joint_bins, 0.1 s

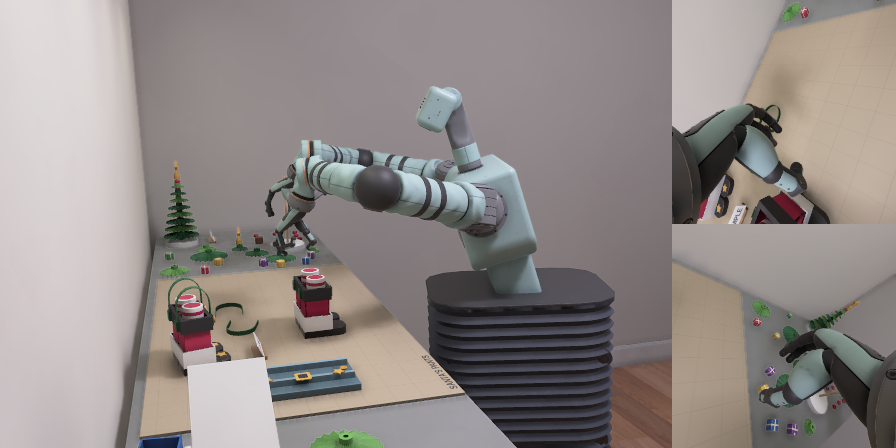R joints 104 54 -63 98 102 -125 131, 626 -141 181, 4 0 -100, 90 -43 4, 53, tips 12 7 104, 18 72 105, 3 73 105. L joints 111 74 -78 112 115 -91 83, 537 175 144, -27 4 -96, -95 15 27, 33, tips 13 -8 94, 13 -70 94, 5 -36 63. Torso joints 123. Base. Camera 312 1755 539, 8 -98 -20, -100 -7 -3

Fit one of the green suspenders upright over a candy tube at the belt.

122 137 136 141 124 136 114 169 128 128 128 128 128 128 128 128 128 128 123 124 124 120 127 143 60 128 126 128 128 131 128 128 128 128 128 128 128 128
